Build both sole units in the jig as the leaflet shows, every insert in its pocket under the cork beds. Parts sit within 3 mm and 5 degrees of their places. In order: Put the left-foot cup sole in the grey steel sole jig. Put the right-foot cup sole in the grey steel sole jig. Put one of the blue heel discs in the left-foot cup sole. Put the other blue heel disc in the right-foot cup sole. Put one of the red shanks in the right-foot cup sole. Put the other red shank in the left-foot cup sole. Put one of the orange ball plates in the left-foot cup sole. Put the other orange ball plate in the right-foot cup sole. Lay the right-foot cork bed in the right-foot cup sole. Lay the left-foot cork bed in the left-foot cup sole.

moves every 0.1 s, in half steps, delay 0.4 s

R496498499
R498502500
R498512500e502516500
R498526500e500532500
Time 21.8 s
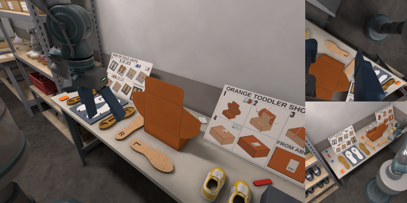C533 R454575343501600499407501536090e394436341

R496540499e500546500
R497550497e506550500
R497554497e510552500
R496548499e506548500
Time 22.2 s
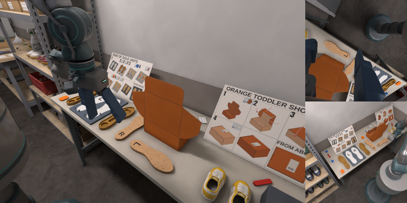C533 R455577343501600499407501536090e394437341

R496542499e502546500
R496542499e502546500
R496542499e502546499
R498542500e504546501
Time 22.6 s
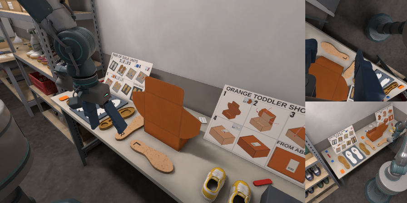C533 R455588343500600499407501536090e395447341

R498538500e502544500
R498540500e502544500
R496540499e500544500
R497536497e498544500
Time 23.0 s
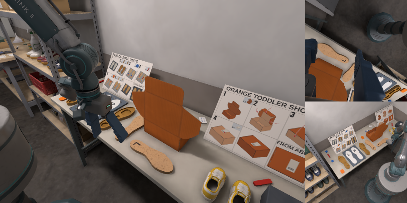C533 R454597343500600499407501536090e395456341

R499522498e492534498
R498508500
hold
hold
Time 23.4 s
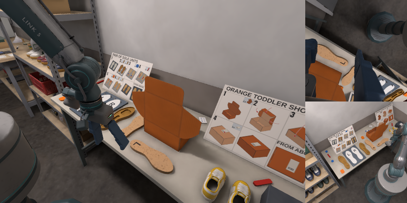C533 R454606343500600499407501536090e395465341

hold
hold
R498494501500500500490
R494480517
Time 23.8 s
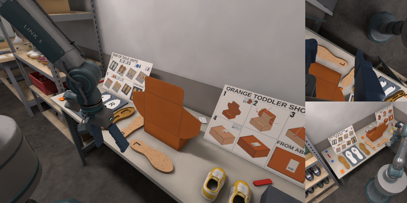C533 R454608343501600499407501536090e393469341

R490464541500502500500
R482464572502506500500
R480476598501508502500
R477492616501510504500
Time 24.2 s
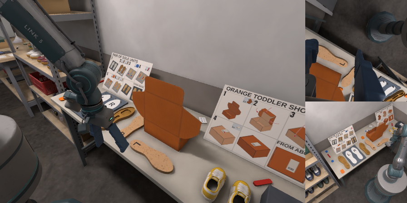C533 R454607343500600499407501536081e394469341

R478502622501512504500
R473510625503512503500
R473514625505514503500
R474518623505514503500
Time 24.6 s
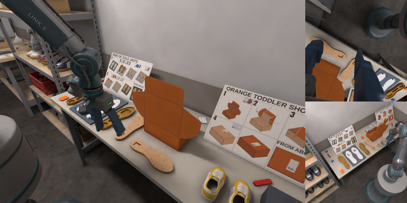C533 R451601359500600500408500540080e388466347

R476524624505514505500
R476530624505514505500
R476536622505514503500
R477542618505514503500
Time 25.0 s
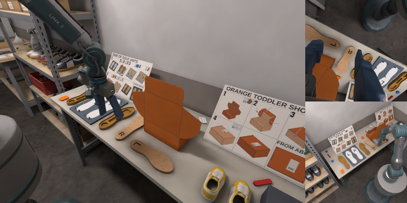C533 R447604385497600501413497549080e389468358

R477548616505514503500
R478558612505514503500
R480568604506512501500
R484574582504510501500
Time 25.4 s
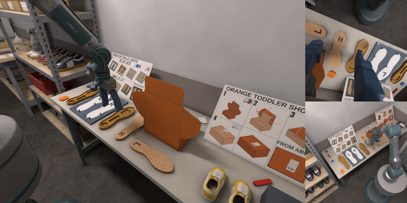C533 R442610407495600502417494556080e391474372

R488572559504508501500
R492558533
R497542514
R498520501
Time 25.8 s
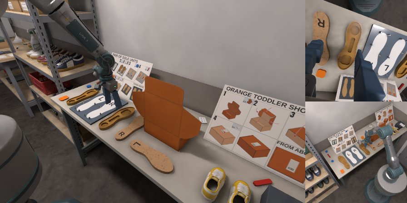C533 R438623432493600505423491564080e395484386

R498506500
hold
hold
hold
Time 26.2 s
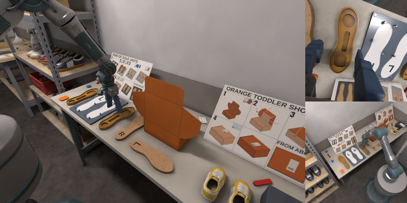C533 R437634438492599506425490566080e398493394

hold
R497496497
hold
R497496497
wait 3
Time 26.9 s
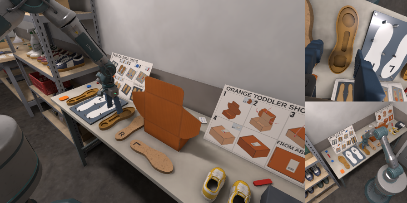C533 R437635439492599507425490566080e399494394

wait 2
R496516499
R498534501
R497544503
R499540504
R498530501
R496520499
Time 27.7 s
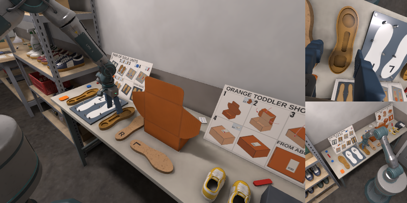C533 R437635438492599507425490566080e399494395

R498512500
R496510499
R499510498
R499512498
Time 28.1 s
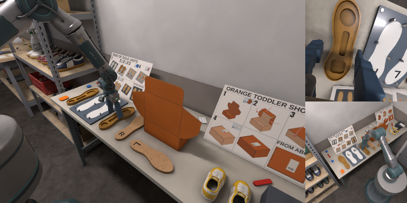C533 R436644439492599507425490566080e402500398

R503512495
R504510493
R504504493
hold
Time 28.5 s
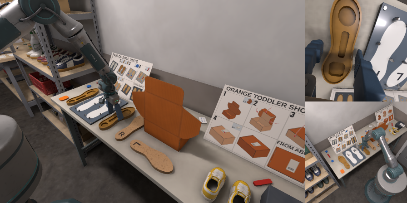C533 R436647439492599507425490566080e403502399

hold
R499500498500500500460
R499500498500500500460
R499500498500500500460
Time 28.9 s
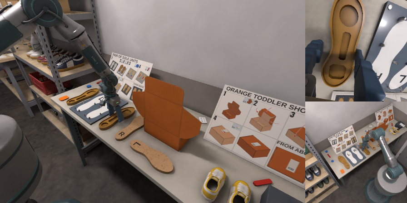C533 R437649438492599507425490566080e404504399

R499498498500500500465
hold
hold
hold
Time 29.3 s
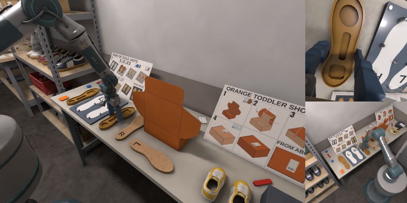C533 R437650438492599507425489565070e404504399

hold
hold
hold
R498484500
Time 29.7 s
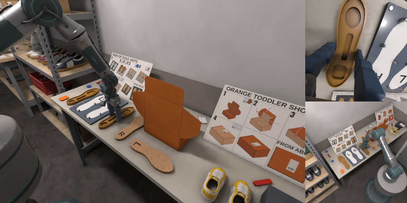C533 R438650438492599507425489565054e404504398

R496470501
R487452509
R472442520
R449442541
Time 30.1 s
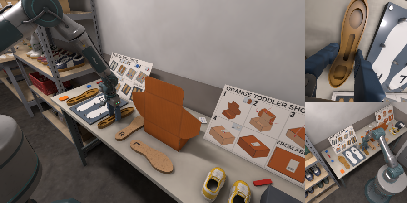C533 R437650438492599507425489565047e404504398

R428448558
R412460573500498500500
R406468580500496500500
R404480581
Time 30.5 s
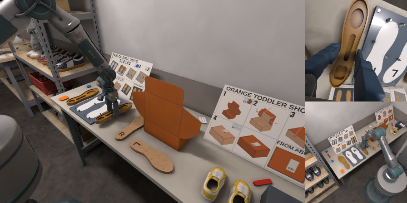C533 R435642440492599507425489565045e401499397

R401488583
R399498582502498500500
R402504581502496500500
R412514571
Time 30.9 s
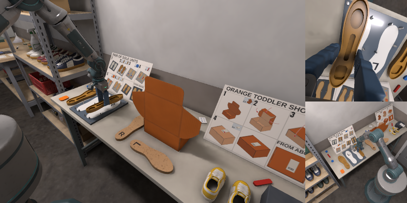C533 R417633456492600506424490564045e388493403

R430524559
R454528538
R477524519
R493514504
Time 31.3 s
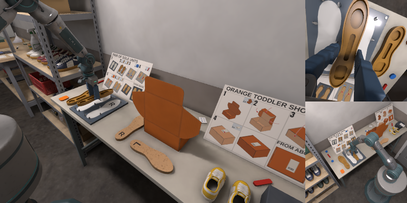C533 R397634472492600506423490563045e376494412

hold
hold
hold
hold
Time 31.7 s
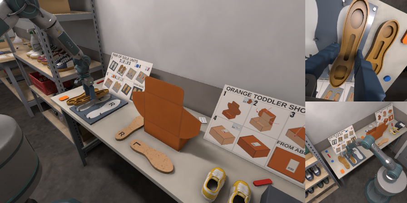C533 R388640479492599507423489563045e371500419

hold
hold
R500496498
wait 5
R505502495501496504500
R510508492504492507500
R510512492504492507500
R503510495
R499508498
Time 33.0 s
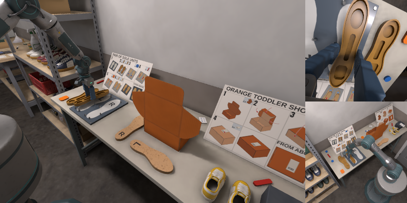C533 R388640480492599507423489563045e371501419

R499506498
R500506498
R500504498
R499502498
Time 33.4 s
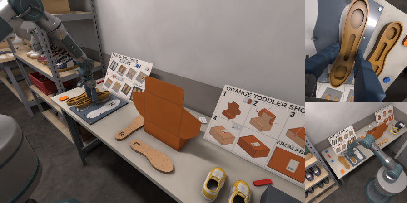C533 R390643479487599509421485559045e374503419

R499500498500500500537
R496498501
R493498502
R491496504
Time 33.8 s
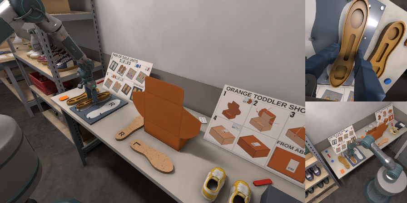C533 R390645479487599508421485559045e375504420

R489500503
R490496506
R491494504
R495494503
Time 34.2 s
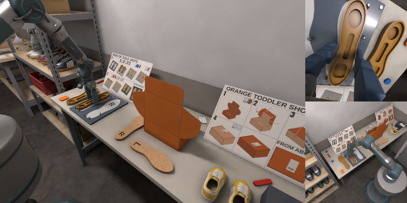C533 R389645479487599508421485559067e374504420

hold
hold
hold
R499488498
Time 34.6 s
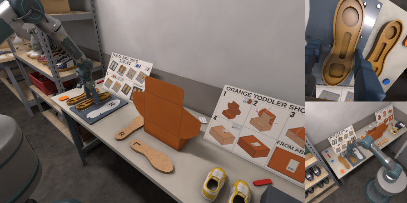C533 R388645480487599508421485559082e373504421

R496476499
R481464512
R460460527500500498497
R432468549499500496500
R414482563497500495500
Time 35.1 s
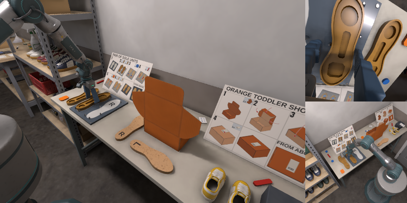C533 R387644481487599508421485559082e373504421

R409500566495500495500
R422514557
R445522538
R470522519500500500500
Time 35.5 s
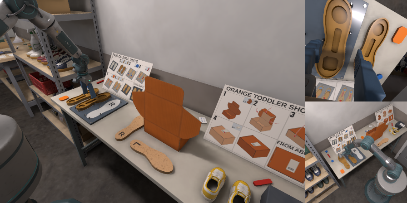C533 R380637486489599508421486559080e367501421

R488512505
hold
R500498498
hold
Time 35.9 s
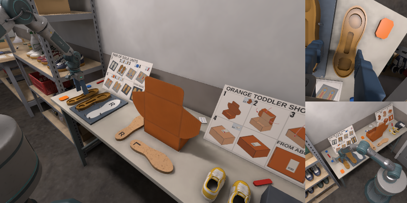C533 R364640498492599506420490560079e356507427

hold
hold
hold
hold
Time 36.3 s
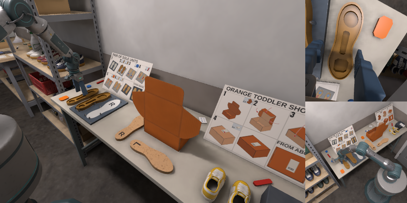C533 R362642499492599506420490560079e355509428

hold
R501506496
R499514496502500499500
R499518496
R499516498
R500512498
R500510498
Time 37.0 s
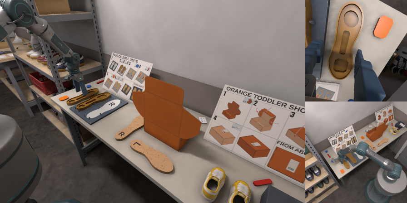C533 R363642499491599506420490560079e356509429

R502510499
R503512497
R506512493
R508510492
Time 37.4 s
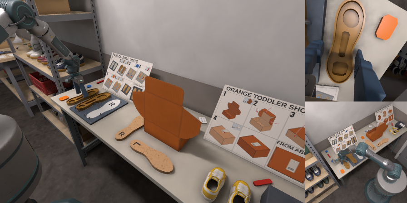C533 R362646499492599506420490560079e356511430

R506506491
hold
hold
R501498496500502500460
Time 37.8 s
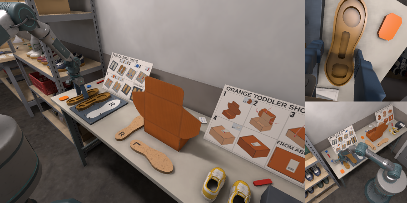C533 R363649498492599507420490560079e356513430

R500498498500502500460
R500498498500500500460
R502498499500500500465
hold
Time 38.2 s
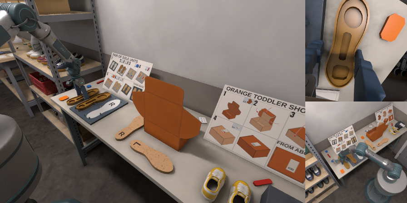C533 R364650498492599507420490560079e357514431

hold
R499498498
hold
hold
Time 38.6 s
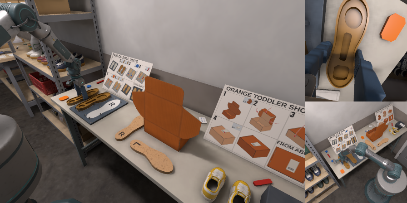C533 R364650498492599507421490560064e357514431

hold
hold
hold
R500482498
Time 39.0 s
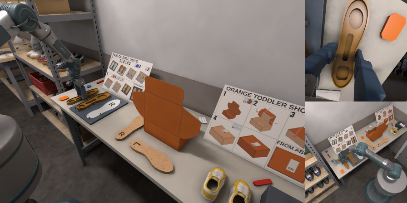C533 R364650498492599507421490560051e357514431

R503468497
R511452490
R524444477
R549442461
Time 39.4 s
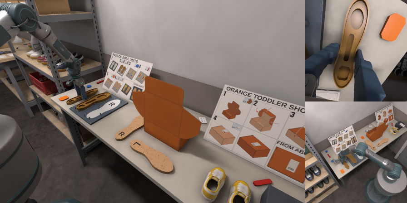C533 R364650498492599507421490560046e357514431

R572450444
R587462431500502502500
R593470424
R595480423498504500500
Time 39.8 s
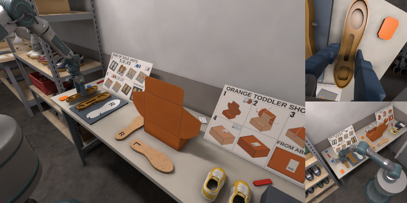C533 R365644497492599507421490560046e357507427

R596488421
R597498423
R595506425500502498500
R585516432
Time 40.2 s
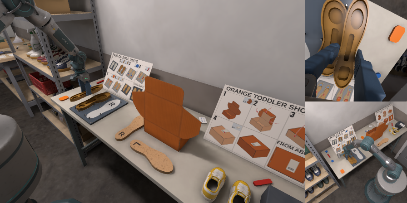C533 R380635486491599507421489561046e367498419

R568522443
R545526462498502500500
R524524479
R506514491
